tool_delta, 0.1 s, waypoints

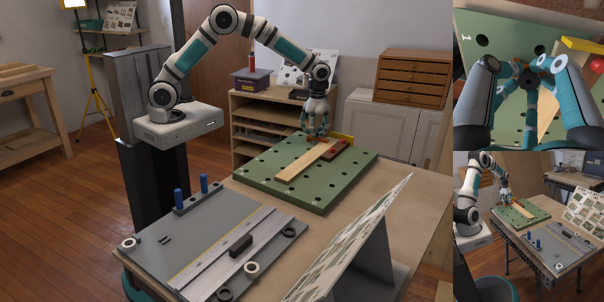R 337 581 1275, 0 100 0, 8 0 -100, 35, tips 0 -25 146, 22 -13 146, 22 14 145, -8 24 146, -23 -8 146. Base. Camera 1523, -2 46 89, 100 5 0

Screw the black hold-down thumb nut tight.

R500500480500500500503t500499499i502501499m501502499r498502499l498498499 B500500500
